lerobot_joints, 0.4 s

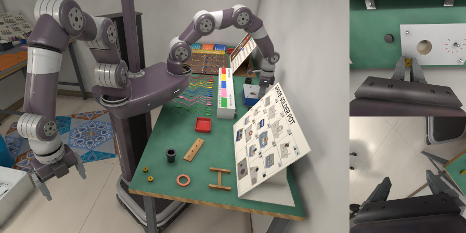R joints 60 13 38 96 0 33 -60, 239 -499 940, 0 0 -100, 0 100 0, 94. L joints 49 41 27 72 0 39 -27, 368 537 877, 0 0 -100, -38 93 0, 19. Torso joints 722. Base. Camera 756 -555 1482, -57 58 -58, 71 70 0
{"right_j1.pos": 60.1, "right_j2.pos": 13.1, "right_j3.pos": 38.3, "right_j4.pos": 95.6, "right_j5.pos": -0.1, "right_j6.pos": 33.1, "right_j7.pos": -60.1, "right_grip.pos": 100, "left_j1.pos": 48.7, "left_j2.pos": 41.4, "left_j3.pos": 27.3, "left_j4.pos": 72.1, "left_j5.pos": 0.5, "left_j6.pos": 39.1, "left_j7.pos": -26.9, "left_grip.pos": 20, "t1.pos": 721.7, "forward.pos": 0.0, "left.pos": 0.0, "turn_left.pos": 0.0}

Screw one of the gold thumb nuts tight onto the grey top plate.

{"right_j1.pos": 60.1, "right_j2.pos": 13.1, "right_j3.pos": 38.3, "right_j4.pos": 95.6, "right_j5.pos": -0.1, "right_j6.pos": 33.1, "right_j7.pos": -60.1, "right_grip.pos": 100, "left_j1.pos": 48.6, "left_j2.pos": 41.5, "left_j3.pos": 27.3, "left_j4.pos": 72.0, "left_j5.pos": 0.1, "left_j6.pos": 39.0, "left_j7.pos": -73.9, "left_grip.pos": 0, "t1.pos": 721.7, "forward.pos": 0.2, "left.pos": 0.0, "turn_left.pos": 0.0}
